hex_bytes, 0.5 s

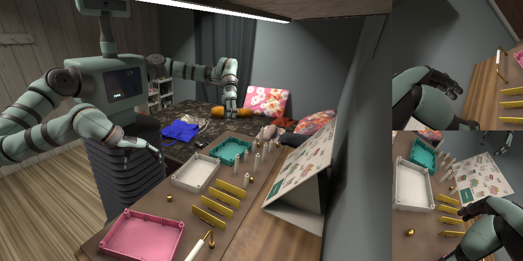R -176 354 493, 8 100 3, 96 -9 28, 81, tips 13 -10 103, 18 89 104, 3 90 105. L 109 260 630, -2 97 -24, -8 23 97, 45, tips 13 -10 105, 18 -67 106, 3 -68 105. Base. Camera 1374, -1 44 90, 100 2 0

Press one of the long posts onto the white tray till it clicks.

800800800800800800000800800800800800800800800800577B2EC0D65175F4758B97F87DA8018008167FE80182E808800800800
